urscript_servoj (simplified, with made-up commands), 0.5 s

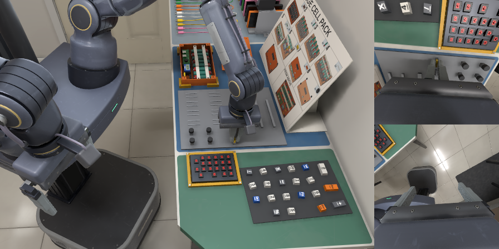R joints -20 -4 -16 117 -23 70 12, 327 -263 277, 0 0 -100, 0 -100 0, 110. L joints 1 57 10 83 -39 48 -30, 543 142 31, 0 0 -100, -89 -45 0, 7. Torso joints 542. Base. Camera 629 -432 777, -25 58 -77, 92 40 1
right: servoj([-0.3526, -0.0693, -0.2855, 2.0339, -0.3938, 1.2254, 0.2124])
right: rq_move(0)
left: servoj([0.0237, 1.0009, 0.1758, 1.4553, -0.6882, 0.8445, -0.5256])
left: rq_move(238)
set_torso([0.542])
set_base([0.000, 0.000, 0.0000])

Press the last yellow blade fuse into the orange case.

left: servoj([0.0247, 0.9540, 0.1857, 1.4788, -0.6754, 0.8690, -0.5350])
left: rq_move(255)
set_base([0.000, 0.000, -0.0002])
